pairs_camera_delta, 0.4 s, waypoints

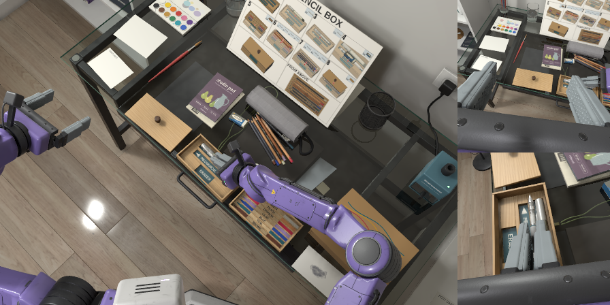R -31 20 1341, -53 -27 80, 72 -64 26, 9. L -348 -90 1015, 47 -46 75, 80 58 -15, 94. Base. Camera 2058, 1 -38 -93

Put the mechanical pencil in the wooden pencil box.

R: position x=-7 y=+10 z=-4 rotation rx=-0.1 ry=-0.3 rz=-0.5 grip=-9 | L: position x=+1 y=+0 z=+0 | base forward=+0 left=+0 turn_left=+0.0
